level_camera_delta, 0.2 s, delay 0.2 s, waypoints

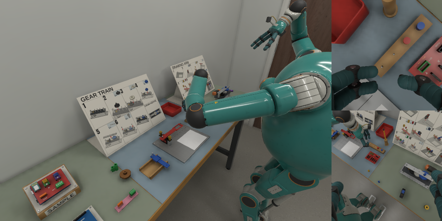R 524 183 996, -63 78 -4, 6 9 99, 126, tips 0 -75 146, 12 74 147, -12 74 147. L 145 515 861, -11 98 18, 99 12 -2, 25, tips 0 23 130, 12 -19 131, -12 -19 131. Base. Camera 589, -1 51 86, 100 2 0

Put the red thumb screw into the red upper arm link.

R500499500500500500500 L528531541483483493492t500497498i500504498m500503498 B500500500
